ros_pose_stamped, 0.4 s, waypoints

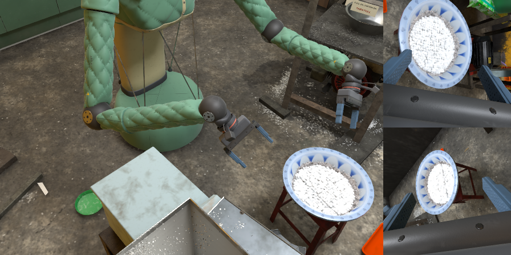R 834 -212 627, 71 31 -63, -16 -81 -57, 110. L 947 196 570, 45 -63 -64, -27 -77 57, 110. Camera 1216 -847 1496, -51 46 -73, 67 74 0
right_pose: {position: {x: 0.8338, y: -0.2116, z: 0.6267}, orientation: {x: -0.884, y: 0.186, z: -0.349, w: 0.248}}
right_gripper: {position: 0.1100}
left_pose: {position: {x: 0.9466, y: 0.1960, z: 0.5696}, orientation: {x: 0.903, y: -0.051, z: 0.266, w: 0.333}}
left_gripper: {position: 0.1100}

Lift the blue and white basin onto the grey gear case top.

right_pose: {position: {x: 0.9103, y: -0.1398, z: 0.5152}, orientation: {x: -0.879, y: 0.214, z: -0.345, w: 0.248}}
left_pose: {position: {x: 1.0092, y: 0.2100, z: 0.4970}, orientation: {x: 0.905, y: -0.029, z: 0.255, w: 0.338}}
